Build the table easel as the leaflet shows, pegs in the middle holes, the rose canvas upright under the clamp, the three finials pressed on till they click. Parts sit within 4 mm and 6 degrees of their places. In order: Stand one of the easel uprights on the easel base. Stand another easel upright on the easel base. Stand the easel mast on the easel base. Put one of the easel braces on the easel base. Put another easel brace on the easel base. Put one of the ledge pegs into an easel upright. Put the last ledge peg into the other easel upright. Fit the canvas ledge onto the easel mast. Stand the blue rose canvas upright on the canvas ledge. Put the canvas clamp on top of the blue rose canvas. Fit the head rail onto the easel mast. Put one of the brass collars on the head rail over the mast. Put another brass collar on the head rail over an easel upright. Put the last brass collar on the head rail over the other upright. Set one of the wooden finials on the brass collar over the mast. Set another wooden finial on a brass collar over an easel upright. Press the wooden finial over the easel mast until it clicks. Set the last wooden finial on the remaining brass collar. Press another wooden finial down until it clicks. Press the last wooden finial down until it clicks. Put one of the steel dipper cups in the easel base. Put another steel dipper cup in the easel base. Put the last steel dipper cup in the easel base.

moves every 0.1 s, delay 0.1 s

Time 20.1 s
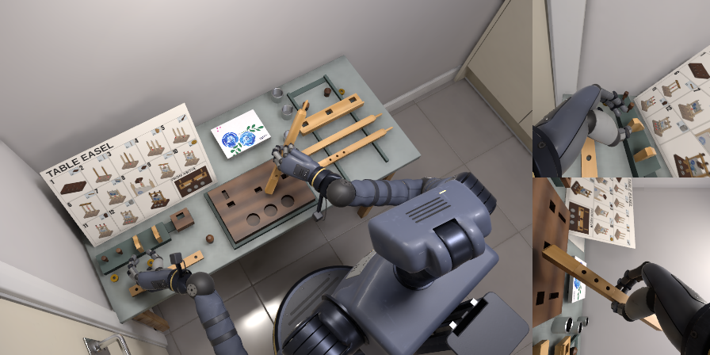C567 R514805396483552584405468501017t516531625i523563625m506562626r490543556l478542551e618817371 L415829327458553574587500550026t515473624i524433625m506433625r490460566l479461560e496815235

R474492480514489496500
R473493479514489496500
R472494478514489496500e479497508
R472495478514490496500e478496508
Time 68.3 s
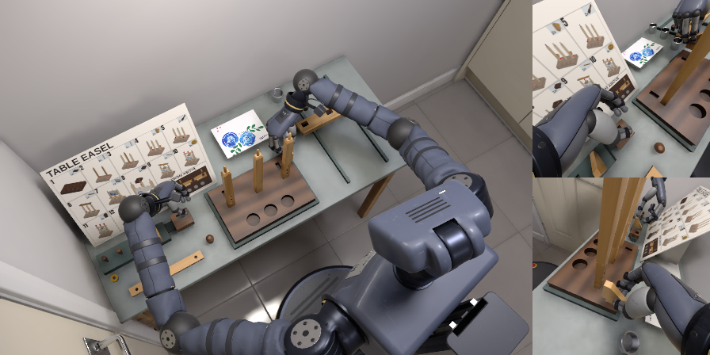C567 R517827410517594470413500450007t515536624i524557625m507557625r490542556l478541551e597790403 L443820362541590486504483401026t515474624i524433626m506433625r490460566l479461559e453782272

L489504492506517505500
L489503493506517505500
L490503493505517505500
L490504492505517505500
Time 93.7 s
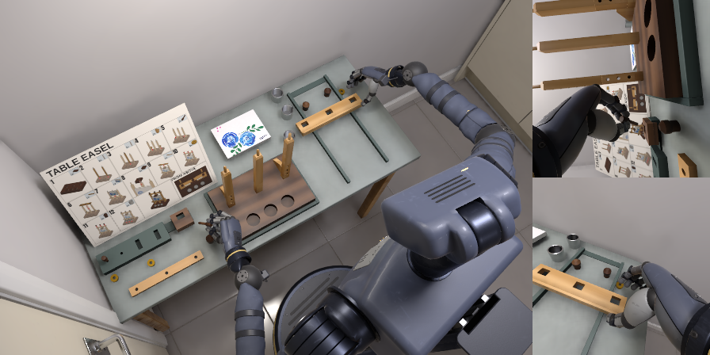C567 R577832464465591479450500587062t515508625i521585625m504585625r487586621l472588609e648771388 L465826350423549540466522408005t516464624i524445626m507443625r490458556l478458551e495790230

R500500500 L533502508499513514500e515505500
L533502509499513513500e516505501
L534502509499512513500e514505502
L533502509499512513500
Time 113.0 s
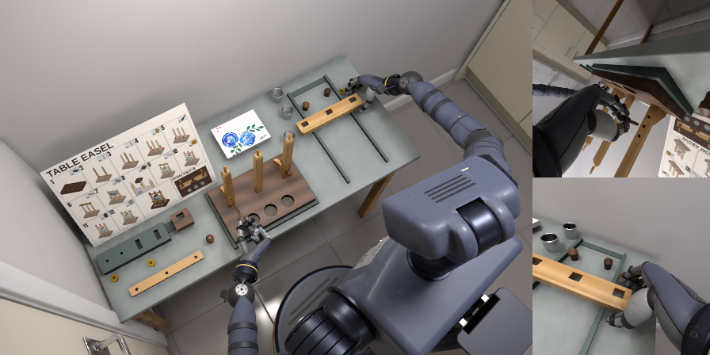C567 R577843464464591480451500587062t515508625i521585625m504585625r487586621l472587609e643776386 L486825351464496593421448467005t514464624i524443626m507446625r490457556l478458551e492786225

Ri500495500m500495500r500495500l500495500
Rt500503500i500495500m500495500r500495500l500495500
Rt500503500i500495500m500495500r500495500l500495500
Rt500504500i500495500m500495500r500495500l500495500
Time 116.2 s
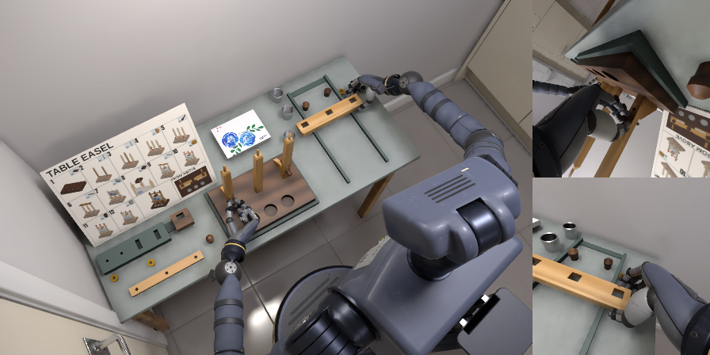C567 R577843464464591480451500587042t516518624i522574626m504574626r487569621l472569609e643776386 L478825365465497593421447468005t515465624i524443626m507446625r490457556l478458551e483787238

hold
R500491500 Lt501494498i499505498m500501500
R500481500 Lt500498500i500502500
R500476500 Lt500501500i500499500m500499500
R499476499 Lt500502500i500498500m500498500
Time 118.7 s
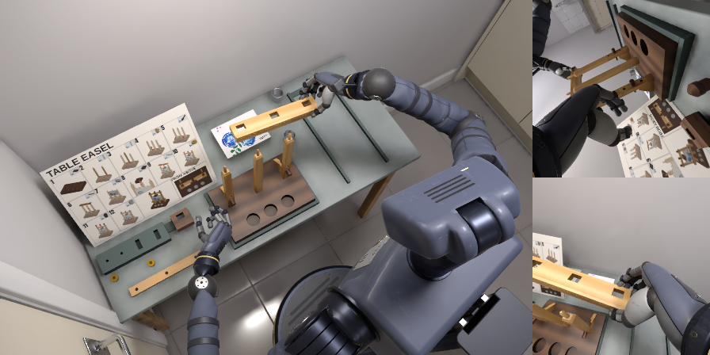C567 R529769414456587477459503591042t515518624i521574626m505574626r487569621l472569609e629770398 L459811352450531581415501447026t515474624i524432625m507433626r490460566l479461560e472772226

R479479463501495499500 L481486498499492484500
R483485465502495499500 L482486498499492484500
R489495473502496499500 L482487499499493484500
R495503483501497499500 L483488499498493484500
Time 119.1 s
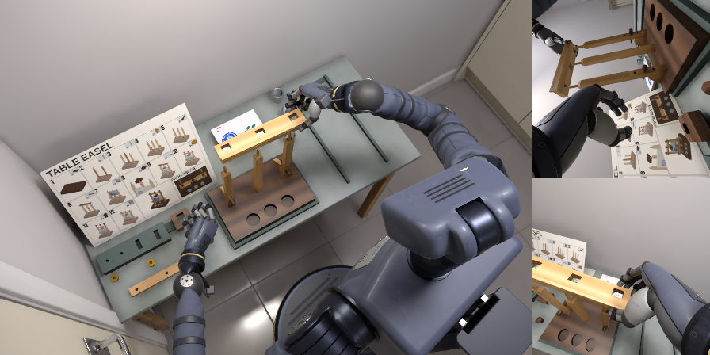C567 R520760398459588477453501588042t515518624i521574626m505574626r487569621l472569609e612770402 L451806351450545574425521437026t515474624i524432625m507433626r490460566l479461560e466765225

R498504492 L484488499498493484500
L485488499498493484500
L485488498498493484500
L485489498498493484500
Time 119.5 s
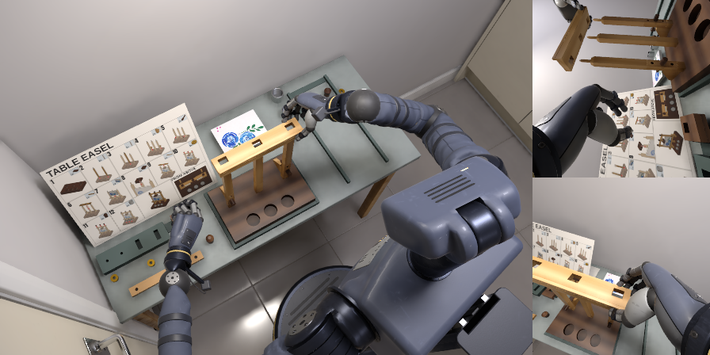C567 R518762393461589477451501587042t515518624i521574626m505574626r487569621l472569609e608771402 L444801350456559568440536429026t515474624i524432625m507433626r490460566l479461560e460757226

Rt504539486r501498501 L487490498498493484500
L489490498498493484500
L490491497498492484500
Rr501497500 L491491497498492484500
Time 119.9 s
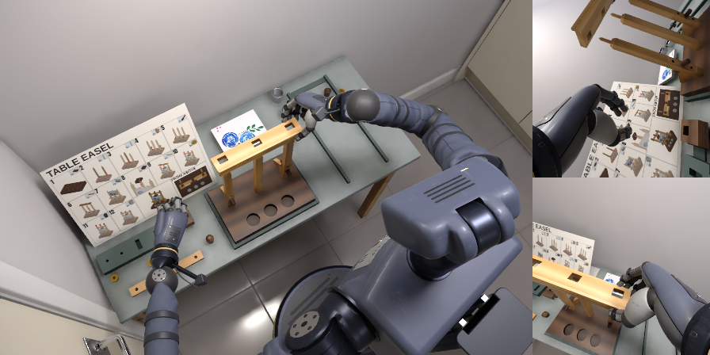C567 R518762393461589477451501587042t516518624i521574626m505574626r487569621l472569609e609771402 L438797349466571561458547422026t515474624i524432625m507433626r490460566l479461560e455748227

L492492497498493484500
L492493496498493484500
L493493496497493484500
L493493496497493484500
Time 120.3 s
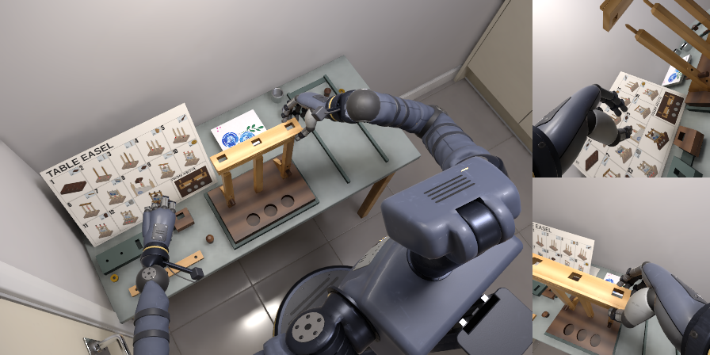C567 R518762394461589477451501587042t517518624i521574626m505574626r487568622l472569609e609771402 L435794348478580556480552417026t515474624i524432625m507433626r490460566l479461560e452740228

L493493496498493485500
L493494495498494487500
L493494496498495490500
L494495497499497493500
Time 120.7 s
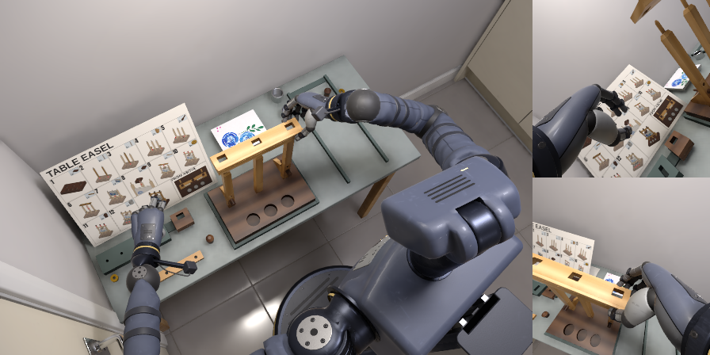C567 R518762394461589477451501587042t517518624i521574626m505574626r487568622l472569609e609771402 L432791345492586551501551414026t515474624i524432625m507433626r490460566l479461560e450732229

L497497499500499496500
Rt501539486m499484494r502497500
hold
hold
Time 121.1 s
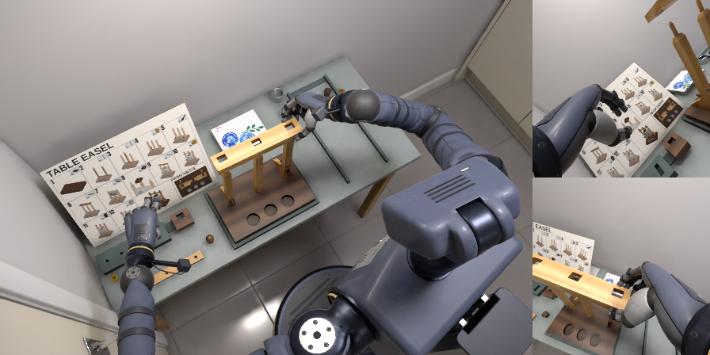C567 R518762394461589477451501587042t517517624i521574626m504574626r487568622l472569609e609771402 L431790345497587550507550414026t515474624i524432625m507433626r490460566l479461560e449730229

R502507499502500500500
R503514498503499499500
R502518498502499499500
R501519500
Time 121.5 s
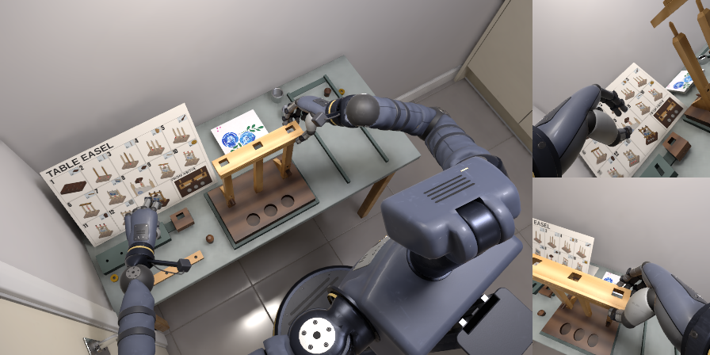C567 R519766393462590479450499587042t517517624i521574626m503574625r487568622l472569609e611772401 L431790345496587550507550414026t515474624i524432625m507433626r490460566l479461560e449730229

R500519501501500500500
R500518500
R501515499
R501511500
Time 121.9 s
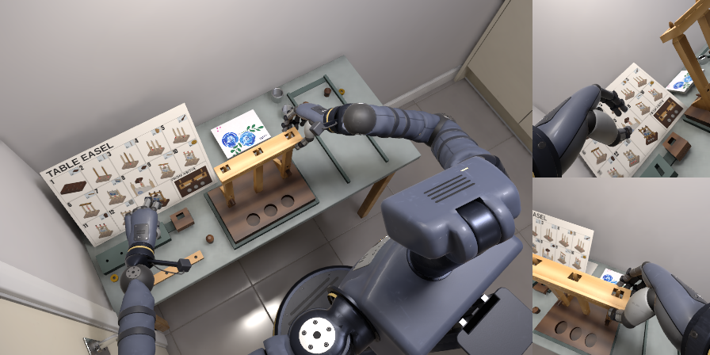C567 R519774393463591480450498587042t517517624i521574626m503574625r487568622l472569609e615775398 L431790345496587550507550414026t515474624i524432625m507433626r490460566l479461560e449730229

R500511500
R500513500
R500519500
R500526500
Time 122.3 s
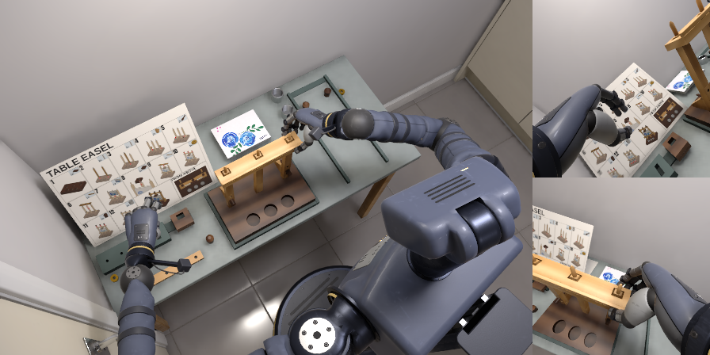C567 R519780393462591480450498587042t517517624i521574626m503574625r487568622l472569609e618777396 L431790345496587550507550414026t515474624i524432625m507433626r490460566l479461560e449730229

R501530500e514505491
R501530500t500540487m501485495r502496499e514505491
R500531499e512506490
R500531499
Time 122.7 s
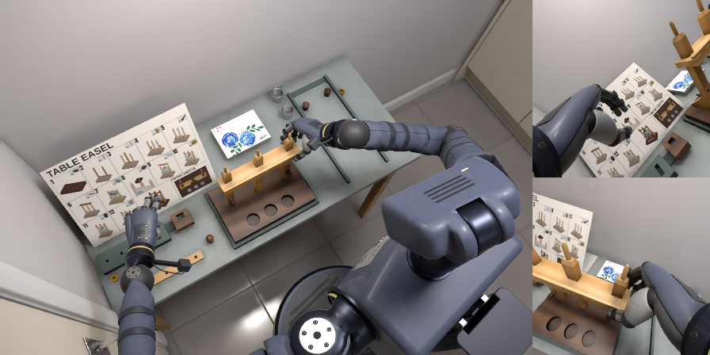C567 R519793393463591480450498587042t516517624i521573626m504574625r488568622l472569609e624779392 L431790345496587550507550414026t515474624i524432625m507433626r490460566l479461560e449730229

R501531500
R501530500i498475492r501497500
R500530500
R500530499
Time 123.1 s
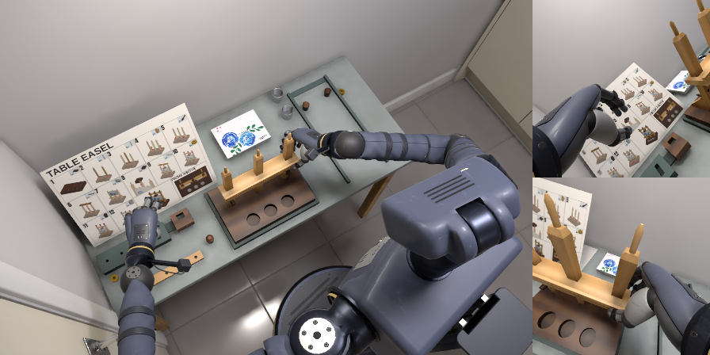C567 R519805393462591480450498587042t516517624i521573626m504574625r488568621l472569609e628782387 L431790345496587550507550414026t515474624i524432625m507433626r490460566l479461560e449730229

R500527499
R500521500
R501515500
R501510500
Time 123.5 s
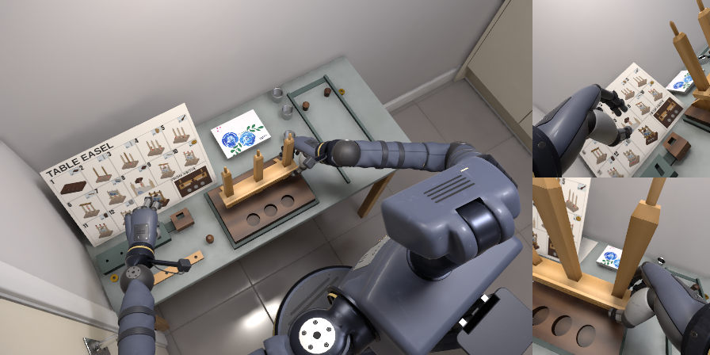C567 R519818393462591480450498587042t516517624i520573626m504574625r487568622l472569609e630785383 L431790345496587550507550414026t515474624i524432625m507433626r490460566l479461560e449730229

R501506500
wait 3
Rt499521496i500487497m500492498r501498500
Rt500501500i500500501m500499500r500499500 L500500500
Rt500499500i500502500m500502500r500502500l500502500
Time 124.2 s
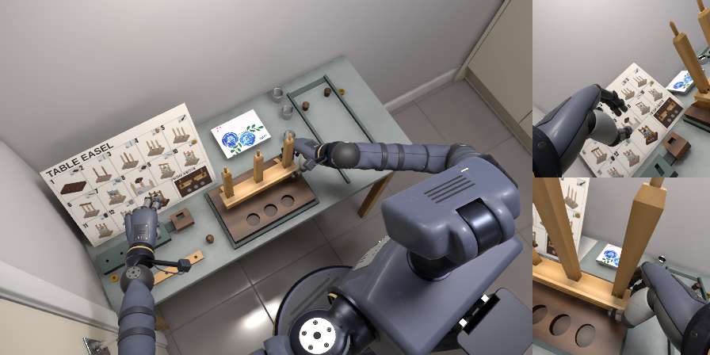C567 R519820393462590481450498587042t516517624i520573626m504574625r487568622l472569609e630785382 L431790345496587550507550414026t515474624i524432625m507433626r490460566l479461560e449730229

Rt500498500i500503500m500503500r500504500l500503500
R500501499t500497499i500503499m500504499r500505500l500505500
Rt499493499i500507499m500507499r500511500l500512500
Rt499491500i500511500m500510500r501519500l501515500
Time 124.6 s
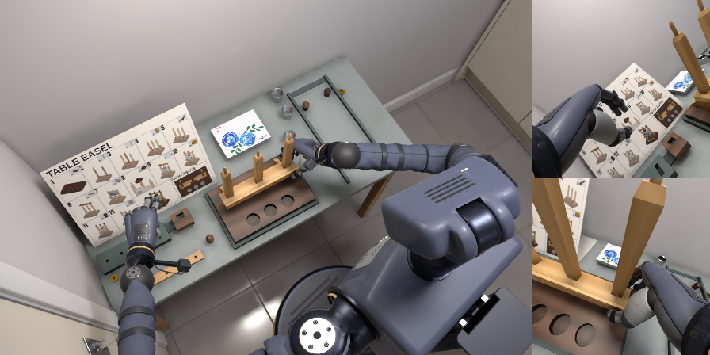C567 R519820393462590480450498587048t517514624i520577626m504577625r487571622l472572609e631785381 L431790345496587550507550414026t515474624i524432625m507433626r490460566l479461560e449730229

Rt499494500i501508500m500507500
Rt499498500i501503500r500508500
Rr500500499l500502500
Rr500498500l500502500
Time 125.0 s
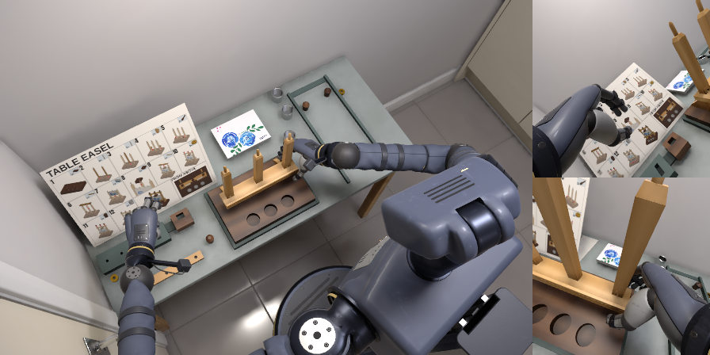C567 R519820393462590480450498587065t515507624i521586625m504586625r488587621l473588609e631785381 L431790345496587550507550414026t515474624i524432625m507433626r490460566l479461560e449730229

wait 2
R508496505
R516491510e516486510
R521489512
R521489512
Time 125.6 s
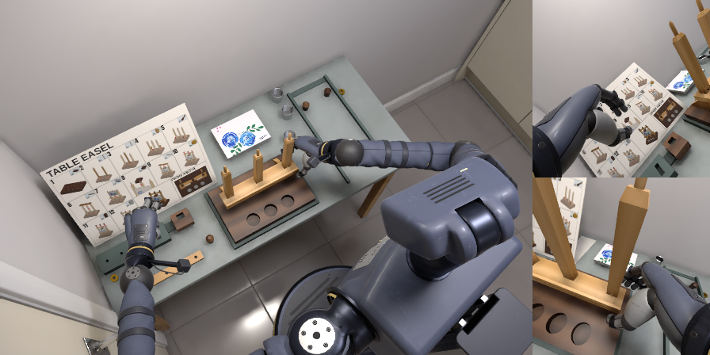C567 R522819395462590480450498587065t515507624i521586625m504586625r488587622l473589609e634783383 L430790345496587550507550414026t515474624i524432625m507433626r490460566l479461560e449730229

R516492514499499499500
R508496519498499499500t500497500i500504500m500504500r500504500l500503499
R493503528496498500500t500489500i500512500m500512500r500512500l499510496
R478510536495496500500t500481499i500519499m500519500r500516500l499515493
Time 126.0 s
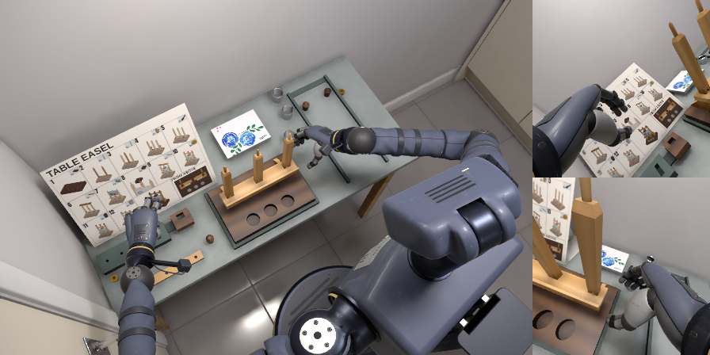C567 R529815402463590479450500586066t515506624i521587625m504587625r488587622l473589609e641776388 L431790345496587550507550414026t515474624i524432625m507433626r490460566l479461560e449730229

R469514539495496498500t500479495i500523493m500521496r500521495l500518490
R465514538497497497500t500479492i500524488m500523490r500521492l499522484
R462514535500498495500t500482490i500517489
R459515531504499494500t498488493m500512493r500511494
